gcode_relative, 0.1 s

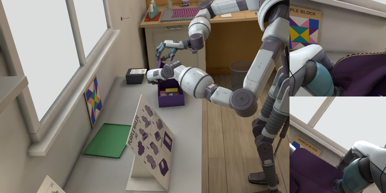R 695 -5 1091, 70 10 -71, 70 10 71, 0, tips 21 46 152, 30 66 154, 6 65 155. L 712 100 991, 4 -68 -73, -100 -5 0, 3, tips 21 -35 154, 30 -59 153, 6 -59 152. Base. Camera 397 1989 1941, 18 -86 -48, -98 -15 -11

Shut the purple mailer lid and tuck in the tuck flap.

T1 G91 G1 X-3.0 Y-1.3 Z-4.2 A0.8 B-5.4 C0.0 S0.6
T2 G91 G1 X0.0 Y0.0 Z0.0 A0.0 B0.0 C0.0 S0.0
